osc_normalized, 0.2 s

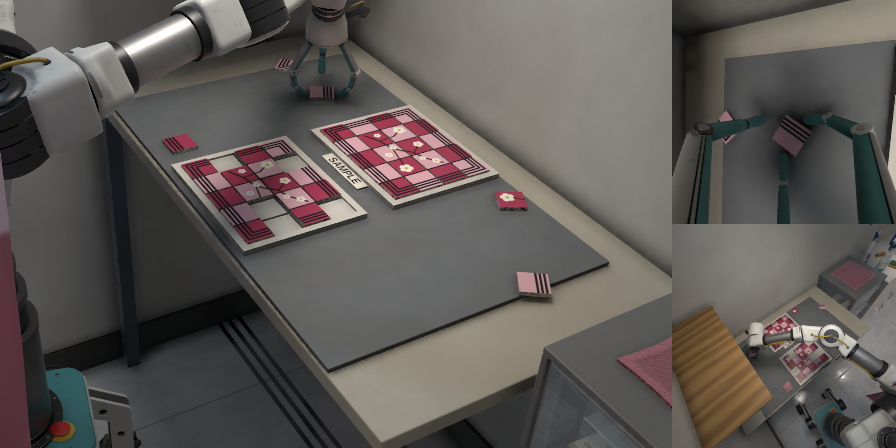R 685 337 29, 11 36 -93, -27 -89 -37, 69, tips 0 -40 199, 36 20 199, -37 20 199. Base. Camera 87 -1282 922, 30 76 -58, 94 -33 6

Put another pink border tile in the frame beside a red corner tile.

[0.000, 0.000, 0.000, 0.000, 0.000, 0.000, 0.44, 0.000, 0.045, 0.000, -0.035, -0.022, 0.000, 0.036, -0.018, -0.001, 0.000, 0.000, 0.000]
